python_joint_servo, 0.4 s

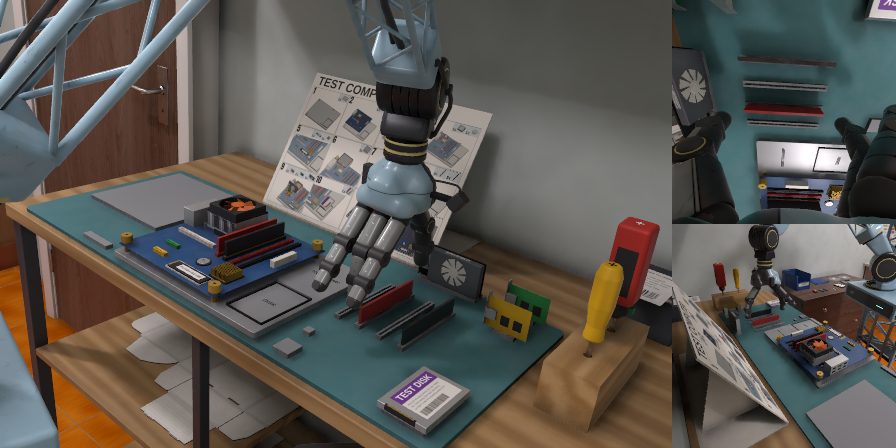R joints 35 37 51 108 -36 52 -161, 683 32 79, 0 0 -100, -97 -23 -1, 144, tips 0 -85 175, 30 125 157, 0 82 178, -30 125 157. Torso joints 464. Base. Camera 79 -598 514, 57 72 -39, 80 -59 8
arm.servo_j([0.614, 0.644, 0.887, 1.882, -0.624, 0.915, -2.803])
arm.gripper.move(0.144)
arm.move_thumb(0.000, -0.085, 0.175)
arm.move_index(0.030, 0.125, 0.157)
arm.move_middle(0.000, 0.082, 0.178)
arm.move_ring(-0.030, 0.125, 0.157)
torso.move(0.464)
base.move(0.000, 0.000, 0.000)

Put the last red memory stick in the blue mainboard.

arm.servo_j([0.602, 0.655, 0.870, 1.892, -0.639, 0.892, -2.782])
arm.move_thumb(0.000, -0.085, 0.176)
arm.move_ring(-0.030, 0.124, 0.157)
